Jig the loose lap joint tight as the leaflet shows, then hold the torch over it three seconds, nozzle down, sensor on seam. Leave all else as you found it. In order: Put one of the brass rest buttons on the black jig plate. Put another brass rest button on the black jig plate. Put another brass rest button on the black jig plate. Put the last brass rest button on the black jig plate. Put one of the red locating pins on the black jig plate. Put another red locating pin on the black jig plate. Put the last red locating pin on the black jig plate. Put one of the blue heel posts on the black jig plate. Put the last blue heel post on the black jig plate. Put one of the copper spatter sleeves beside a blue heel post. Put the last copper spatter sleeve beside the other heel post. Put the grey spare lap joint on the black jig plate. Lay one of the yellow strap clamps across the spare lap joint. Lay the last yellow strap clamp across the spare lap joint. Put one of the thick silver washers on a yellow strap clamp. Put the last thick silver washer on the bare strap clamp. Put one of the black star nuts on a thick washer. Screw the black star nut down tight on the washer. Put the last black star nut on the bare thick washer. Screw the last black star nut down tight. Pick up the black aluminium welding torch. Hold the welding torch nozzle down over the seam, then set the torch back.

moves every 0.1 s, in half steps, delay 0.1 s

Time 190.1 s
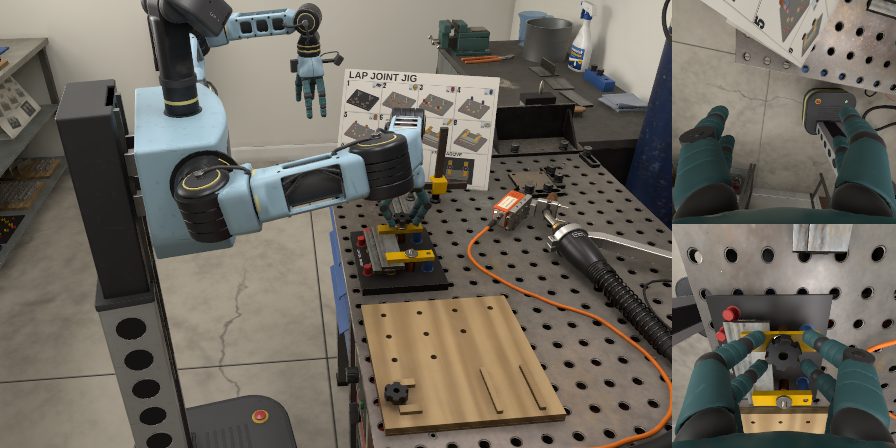C532 R534674533500600500598500520037t518473631i519527631m481527631r481473631e515607459 L479644628500600500527500404112t519566631i519434631m481434631r481566631e403599627

R498500496500362500500t500505500i500494500m500495500r500505500
R500498496500394500500t500512500i500488500m500489500r500511500
R498498498500432500500t500512500i500488500m500489500r500511500
R498498498500466500500t500502499i500496499m500496499r500504499
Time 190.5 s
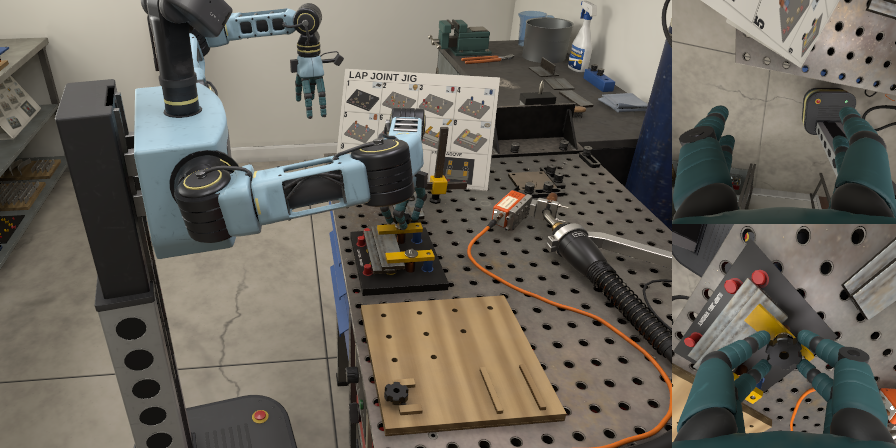C532 R534674533500600500559500581023t518481631i519520631m481520631r481480631e516609459 L479644628500600500527500404112t519566631i519434631m481434631r481566631e403599627

Rt500505498i500490496m500491497r500509497
R500500498t500508496i500484493m500487494r500514494
Ri500485494m500488495r500513495
Ri500487495m500490496
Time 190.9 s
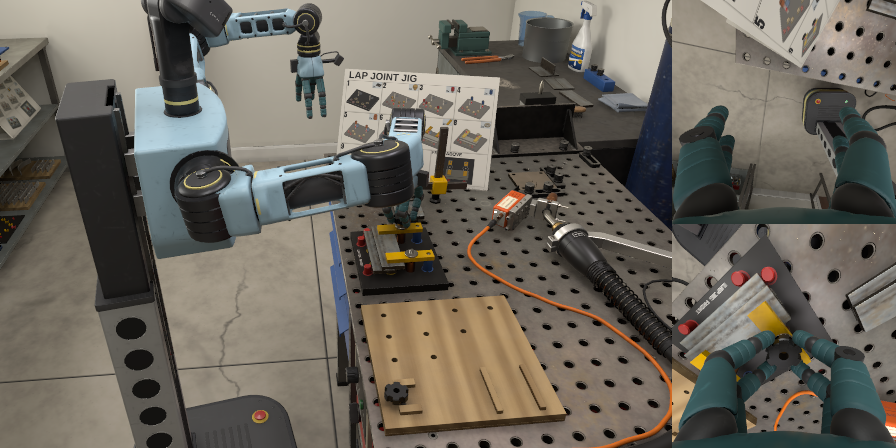C532 R534675533500600500550500586016t519483630i519516630m481515629r481484630e516610459 L479644628500600500527500404112t519566631i519434631m481434631r481566631e403599627

Rm500491497
R498498498500526500500
R498498498500572500500e498490506
R498498498500612500500
R498498498500636500500t500507498i500487495m500489496r500512495
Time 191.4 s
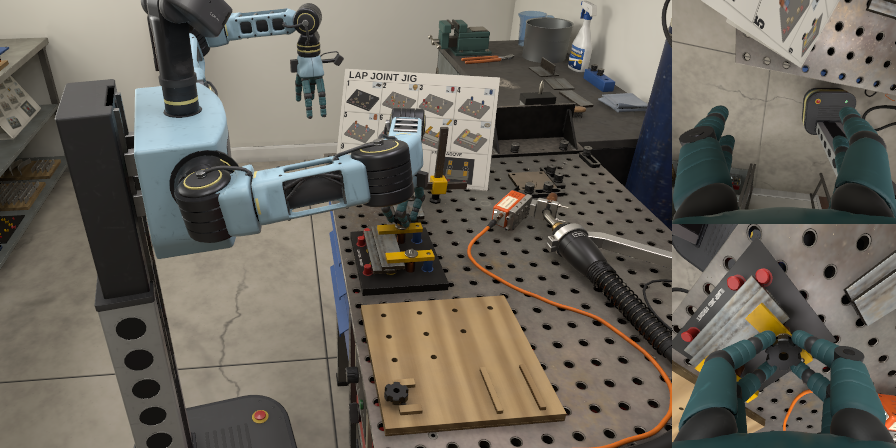C532 R534675533500600500563500578015t519484629i519516630m481515629r481484630e515609459 L479644628500600500527500404112t519566631i519434631m481434631r481566631e403599627

R498498498500642500500t500509497i500485494m500487495r500515494
R498498498500644500500t500510496i500482492m500485494r500517493
R498498498500646498500t499510496m500484493r500518492
R498498498500646498500e496484504
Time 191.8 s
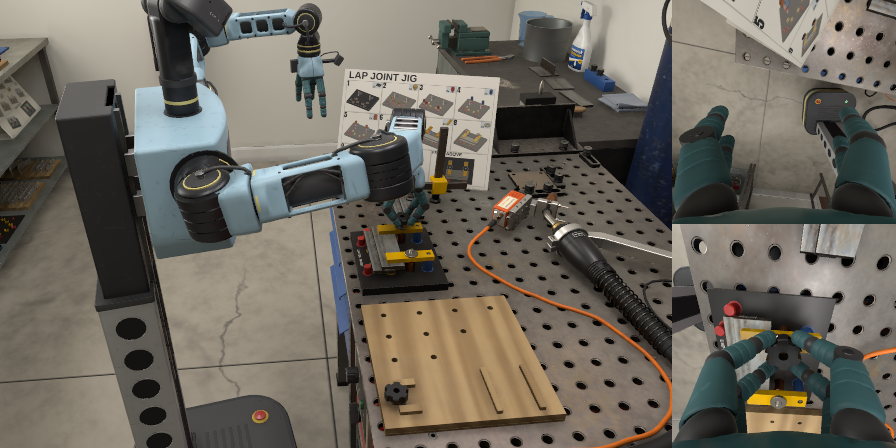C532 R534675533500600500600500508014t519485629i519515630m481514629r481484630e515607460 L479644628500600500527500404112t519566631i519434631m481434631r481566631e403599627

R498498498500646498500i500482492
R500498498502646498500
R500498498502646500500
R500498498500646500500e494480506
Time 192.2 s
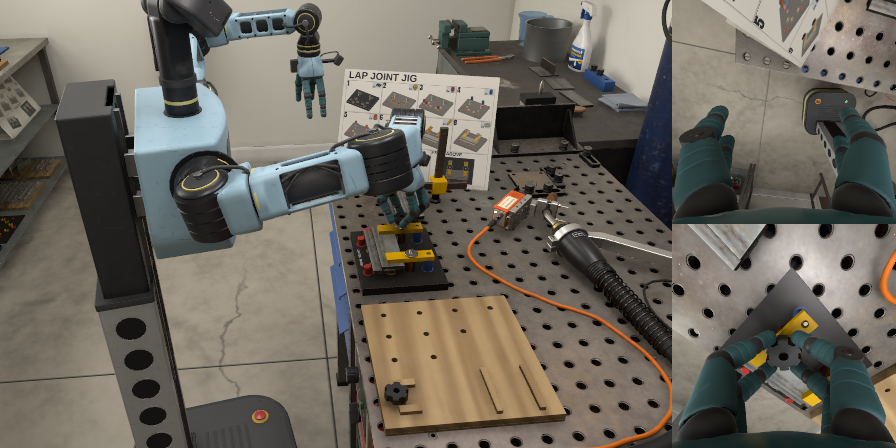C532 R534675533500600500571500429014t519485629i519515630m481514629r481484630e515605460 L479644628500600500527500404112t519566631i519434631m481434631r481566631e403599627

R500498498500644500500
R500498498500644500500
R500498498500646498500
R500498498500646500500
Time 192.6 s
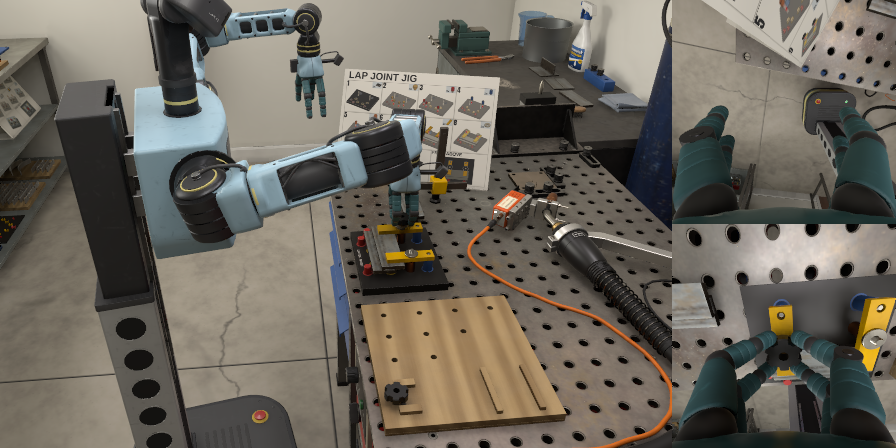C532 R533675533500600500493500400014t519485629i519515630m481514629r481485630e514602461 L479644628500600500527500404112t519566631i519434631m481434631r481566631e403599627

R500498498500646500500
R500498498500646500500
R500498498498646500500
R500498498498646500500e489478516
